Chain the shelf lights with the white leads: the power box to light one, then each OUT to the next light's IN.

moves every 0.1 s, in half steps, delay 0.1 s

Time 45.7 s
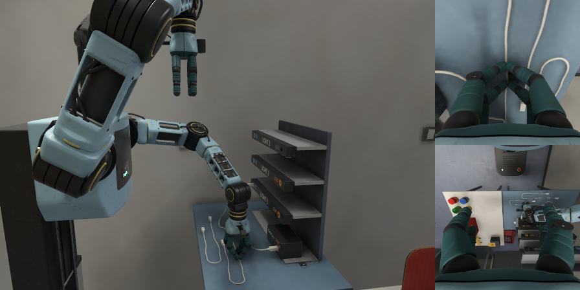C511 R478501416500600500485500599112t519434631i519566631m481566631r481434631e468477348 L515640461500600500401500485000t519504633i519492633m481493631r481509631e475544510

L508498447t500487492i500520489m500517492r500482492
L508498445t500486493i500520489r500483492
L508498445m500516492
L508498445e516506455
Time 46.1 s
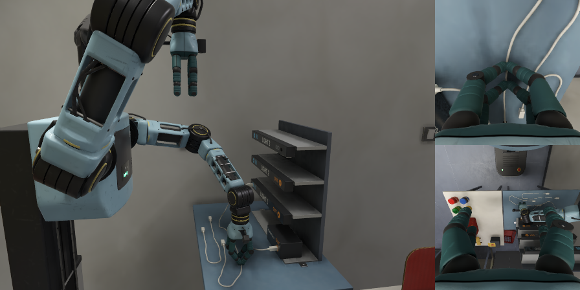C511 R478501416500600500485500599112t519434631i519566631m481566631r481434631e468477348 L517640453499600500401500485000t519504632i519493632m481495631r481506631e478546504

L508498445e514504455
L508498445e513506453
L508498447e511508454
L506498452
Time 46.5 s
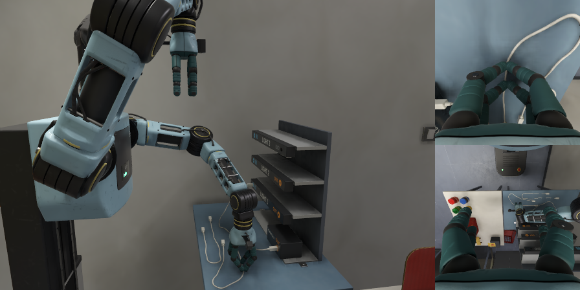C511 R478501416500600500485500599112t519434631i519566631m481566631r481434631e468477348 L518640445500600500401500485000t519504632i519493632m481495631r481506631e479547498

L505498459
L502498469
L502498478
L501498487
